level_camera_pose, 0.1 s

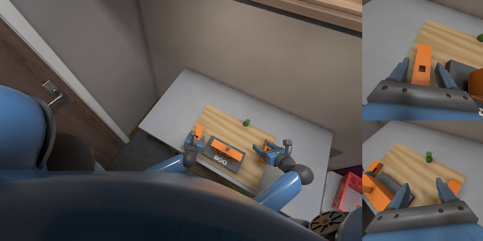R 414 764 245, -18 67 72, 97 2 23, 67. L 92 847 330, 27 61 74, 94 0 -34, 67. Base. Camera 899, 0 89 46, 100 0 0
R603691311482567572597502523067 L523712332527561574594500466067 B500500500

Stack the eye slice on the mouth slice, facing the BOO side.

R610693312493567574600501509067 L523714332527561574594500466027
